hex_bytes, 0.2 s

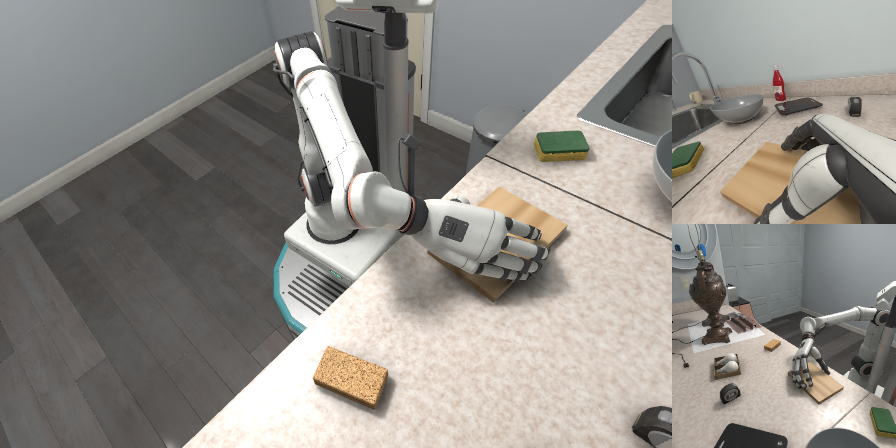R 228 639 498, 53 71 47, 75 -13 -65, 126, tips 24 -9 177, 30 131 180, 7 148 177, -19 153 171, -40 150 144. Camera 671, -9 76 64, 99 12 0

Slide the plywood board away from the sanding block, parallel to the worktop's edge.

8037E57FC87681C7892F080E7FA7F28008008008008008007F37FF7FA800800800
